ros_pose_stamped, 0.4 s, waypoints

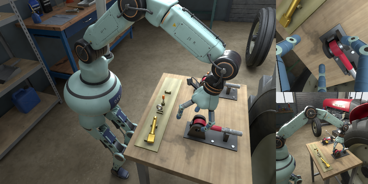R 504 -155 112, -27 -7 -96, 89 37 -27, 96, tips 0 -59 147, 47 27 147, -47 27 147. Base. Camera 520 -659 671, -33 68 -65, 93 37 -9
pose: {position: {x: 0.5042, y: -0.1547, z: 0.1120}, orientation: {x: -0.550, y: -0.823, z: 0.104, w: 0.092}}
gripper: {position: 0.0957}
thumb: {thumb_x: 0.0000, thumb_y: -0.0594, thumb_z: 0.1471}
index: {index_x: 0.0470, index_y: 0.0270, index_z: 0.1468}
middle: {middle_x: -0.0467, middle_y: 0.0269, middle_z: 0.1469}
base: {forward: 0.0000, left: 0.0000, turn_left: 0.000}

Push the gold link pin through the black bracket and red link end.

pose: {position: {x: 0.4353, y: -0.1827, z: 0.1058}, orientation: {x: -0.287, y: -0.952, z: 0.096, w: 0.038}}
gripper: {position: 0.0923}
thumb: {thumb_x: 0.0000, thumb_y: -0.0542, thumb_z: 0.1470}
index: {index_x: 0.0473, index_y: 0.0271, index_z: 0.1465}
middle: {middle_x: -0.0473, middle_y: 0.0272, middle_z: 0.1467}
base: {forward: 0.0001, left: 0.0000, turn_left: 0.000}
